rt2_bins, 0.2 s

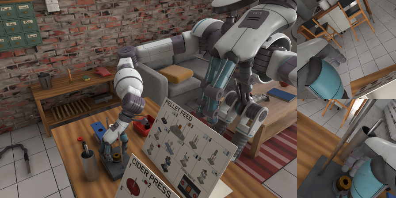R 780 44 69, 1 1 -100, 100 5 1, 46, tips 21 24 153, 34 91 155, 9 91 155. L 679 524 576, 0 0 -100, -98 -19 0, 119, tips 21 14 152, 30 -130 154, 6 -130 154. Base. Camera 989 773 793, -40 -76 -51, -87 48 -3

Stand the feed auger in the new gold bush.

0 129 128 146 128 128 128 155 128 128 128 128 128 128 128 128 128 128 128 128 128 128 128 0 128 128 128 128 128 128 128 128 128 128 128 128
